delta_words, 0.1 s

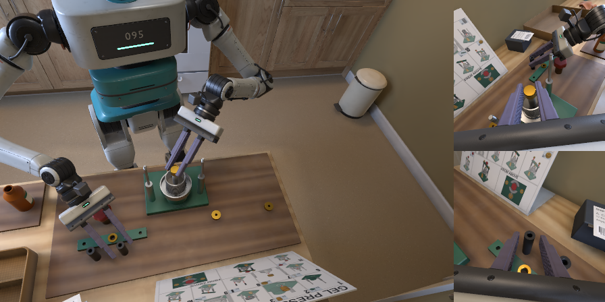R -201 797 221, 60 59 -54, -67 0 -75, 43. L -67 663 401, -42 61 -67, -85 0 53, 25. Base. Camera 860, 10 81 58, 99 -12 0

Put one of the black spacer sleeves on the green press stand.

R right 3 down 10 near 3 tipaway 0 L right 1 down 6 near 1 close 5 B500500500
